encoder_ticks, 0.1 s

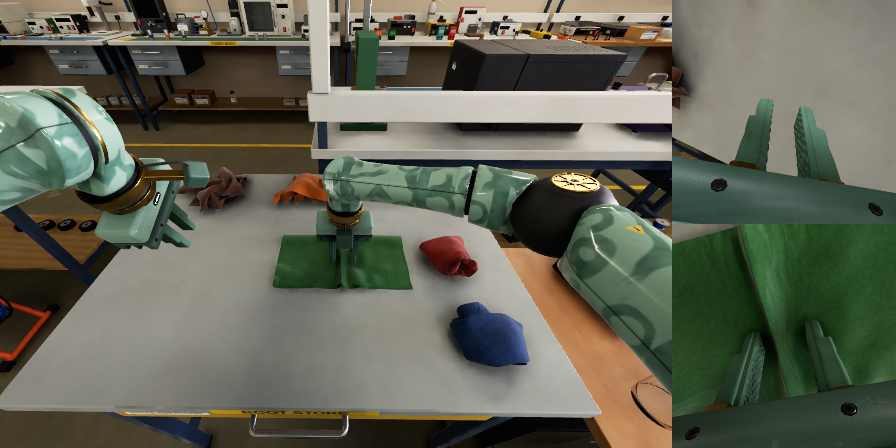R joints 98 7 -100 68 118 -94 90, 573 -17 814, 0 0 -100, 0 -100 0, 35. L joints 89 57 -61 127 118 -123 16, 490 249 974, 35 0 -94, -94 1 -35, 20. Torso joints 231. Base. Head 0 43. Camera 196 0 1269, 73 0 -68, 0 -100 0
3169,2126,910,2819,3393,979,3069,35,3064,2702,1349,3488,3388,646,2225,20,231,0,0,2048,2048,2538

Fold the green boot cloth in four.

3167,2119,907,2808,3393,976,3068,28,3064,2702,1349,3487,3388,646,2224,20,230,0,0,2048,2048,2539
